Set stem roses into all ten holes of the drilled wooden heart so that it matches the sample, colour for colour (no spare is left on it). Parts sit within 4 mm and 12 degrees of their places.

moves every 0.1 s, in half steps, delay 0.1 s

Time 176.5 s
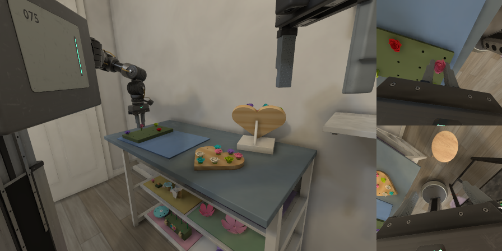C515 R537506305500600500504500400110e488424267 L433565489500600500440500420023e388472516

L601492445500504500500
L598496443
L596496442500504500500
L596498442
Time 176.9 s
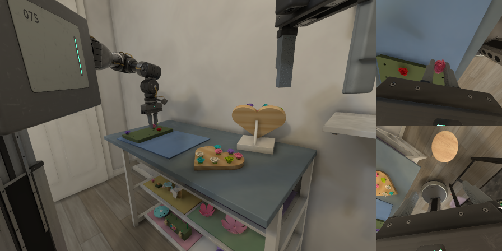C515 R537506305500600500505500400110e488424267 L453563478500600500438500422023e416477517

L597498438500504500500e633502474
L595500436e633482465
L594500433500504498500e629468456
Re500504502 L592502433e623464447
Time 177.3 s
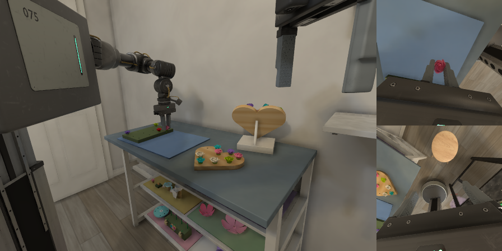C515 R537506305500600500504500400110e488424267 L472563466500600500436500423023e442475510

L592502433500504500500e617462439
L590506433
L586506430
L585510427498502500500
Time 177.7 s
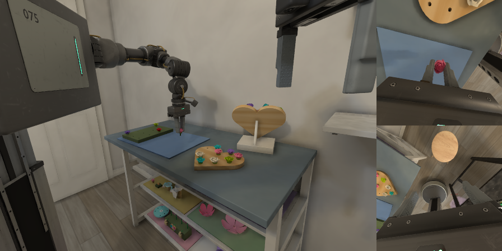C515 R537506305500600500504500400110e488424267 L490564452499600501435500424023e464471497

L583510427499504498500
L570514438
L557516450
L536520469500500500500e533508463
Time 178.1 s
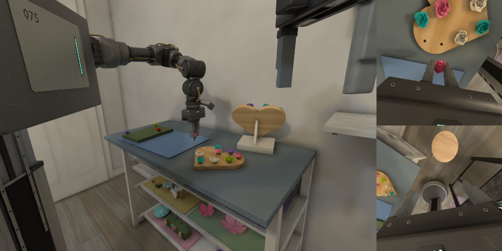C515 R537506305500600500505500400110e488424267 L506567439500600500433500426023e478473484

L520520484
L507516496
L502510499
hold
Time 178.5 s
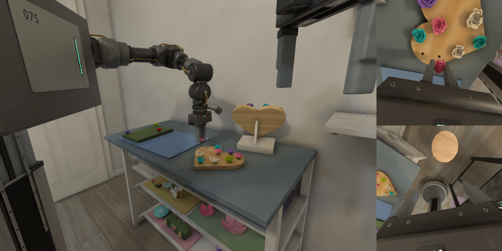C515 R537506305500600500505500400110e488424267 L510570436500600500433500425023e480474481

hold
hold
L498514501
L498528501
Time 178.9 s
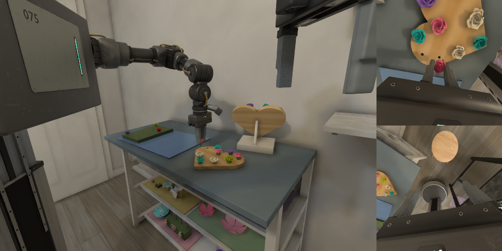C515 R537506305500600500504500400110e488424267 L510571436500600500433500426023e480475481

L498536501
L498534500
L500528500
L500524500
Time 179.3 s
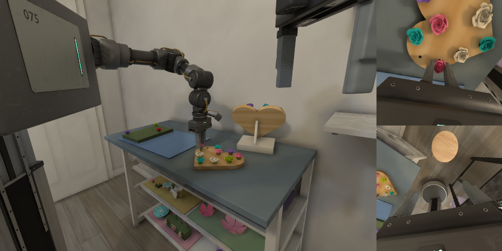C515 R537506305500600500505500400110e488424267 L509578436500600500433500426023e481479480

L500518500
L498514500
hold
L500502500
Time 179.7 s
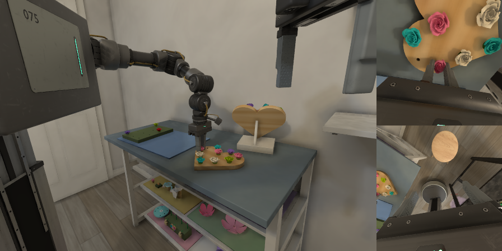C515 R537506305500600500504500400110e488424267 L509581436500600500433500426023e481481480

hold
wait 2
L500500500500500500515
L500498500
hold
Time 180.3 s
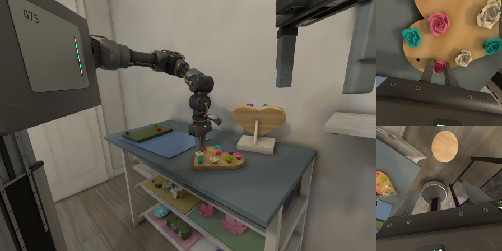C515 R537506305500600500504500400110e488424267 L510581436500600500433500425038e481481480

hold
L498498500
L498494500
L500484500
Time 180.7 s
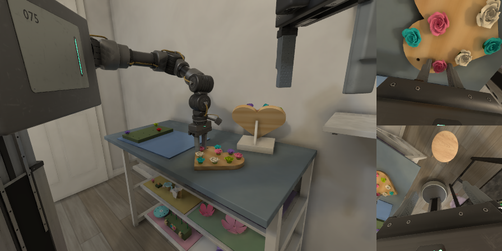C515 R537506305500600500504500400110e488424267 L509580436500600500433500426038e481481480

L500470502
L493460513
L481458530e476466531
L464464557500498500500
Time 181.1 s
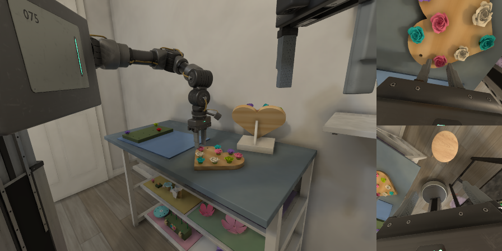C515 R537506305500600500504500400110e489424267 L508573438500600500433500425038e478476483

L448472582
L436482598500498500500
L437484602500498500500
L435486604500496500500
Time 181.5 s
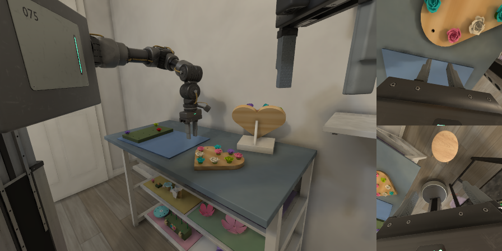C515 R537506305500600500505500400110e489424267 L497569456500600500434500425038e463473499

L435490604
L435492602
L438494600500498500500
L435494604502496500500
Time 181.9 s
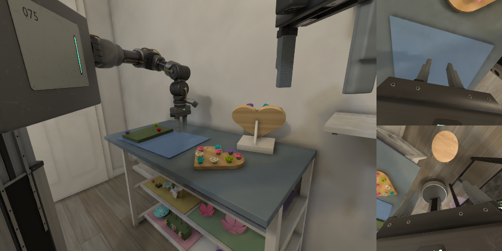C515 R537506305500600500504500400110e489424267 L484567476501600500436500423038e440473511

L435496604502496500500
L435498602
L436498600500496500500
L435498602
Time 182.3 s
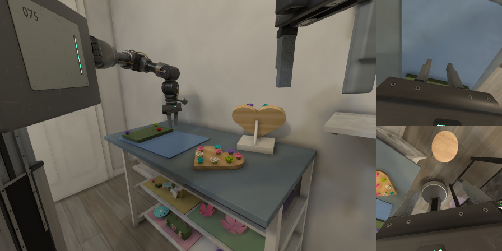C515 R537506305500600500504500400110e489424267 L471566497500600500437500422038e418474517

L435498602500496500500e408514507
L435500604e418514501
L435502602502496500500e427516497
L437502602e439512496
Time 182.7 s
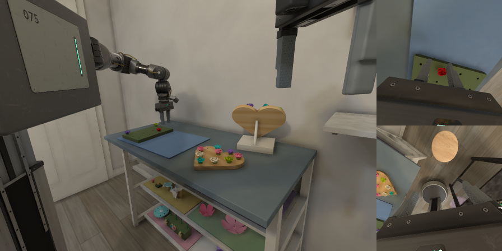C515 R537505305500600500505500400110e488424267 L458566518500600500439500421038e401477518

L437504602e448506496
L437504602500498500500
L435506604
L441506595502496500500
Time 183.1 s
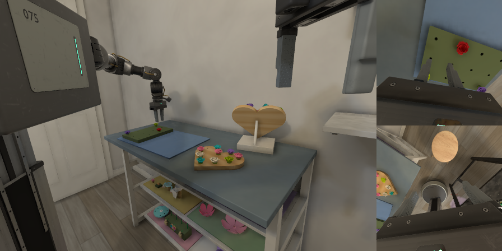C515 R537506305500600500504500400110e488424267 L445567538500600499440500420038e393477517

L450508581
L469512554
L487518528
L500518508
